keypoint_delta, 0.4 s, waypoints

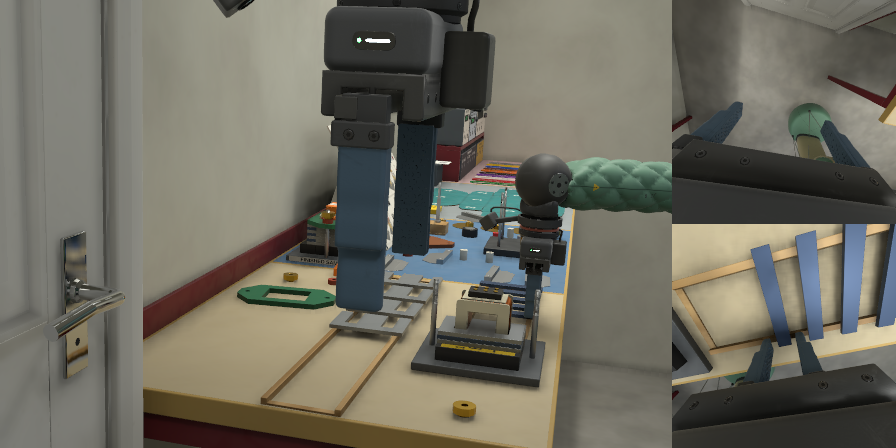R 338 394 1359, 0 100 0, 29 0 96, 33. L 31 101 433, 0 100 0, 27 0 96, 110. Base. Camera 422, 1 19 98, 100 -4 0

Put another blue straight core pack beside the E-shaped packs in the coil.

R501504500508500532490500469 L500500500 B500500500
